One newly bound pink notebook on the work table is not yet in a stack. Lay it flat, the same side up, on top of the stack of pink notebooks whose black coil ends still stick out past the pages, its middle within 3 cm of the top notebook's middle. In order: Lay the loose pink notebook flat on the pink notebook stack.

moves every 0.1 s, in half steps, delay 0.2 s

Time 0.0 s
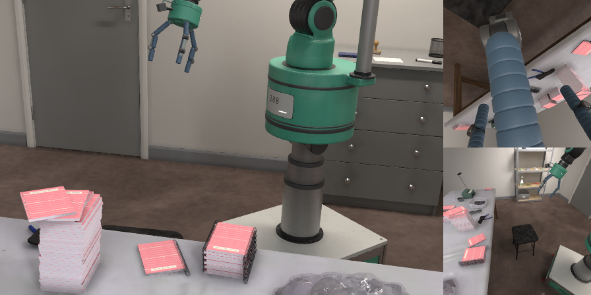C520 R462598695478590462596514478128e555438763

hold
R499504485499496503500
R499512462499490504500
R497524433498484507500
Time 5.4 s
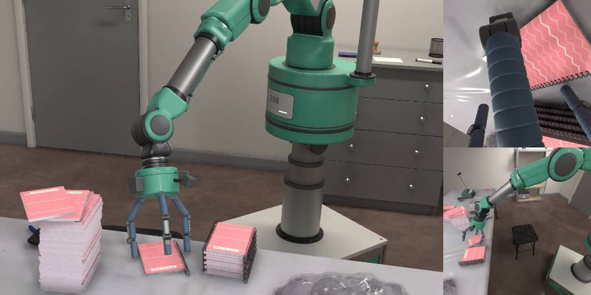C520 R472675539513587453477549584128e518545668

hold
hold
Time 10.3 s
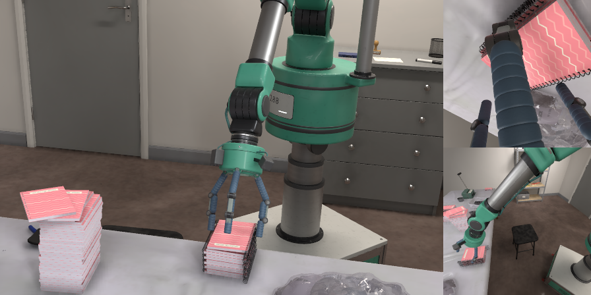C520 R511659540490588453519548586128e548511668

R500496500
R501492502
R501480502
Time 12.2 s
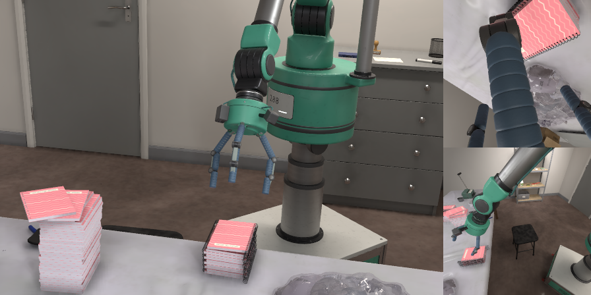C520 R512635547488584446518555582128e551492681

hold
hold
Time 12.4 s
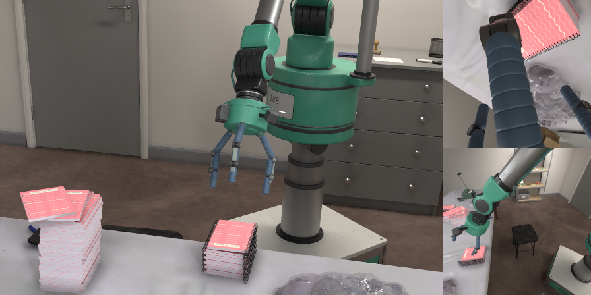C520 R512635547488584446518555582128e551492681

hold
hold
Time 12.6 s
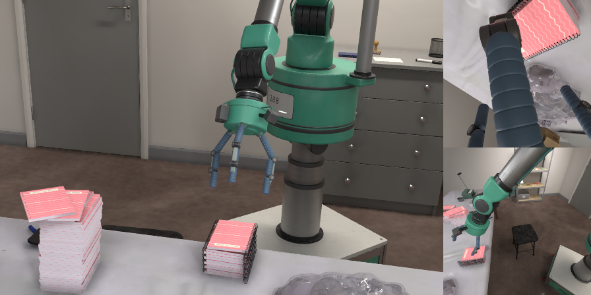C520 R512635547488584446518555582128e551492681

done
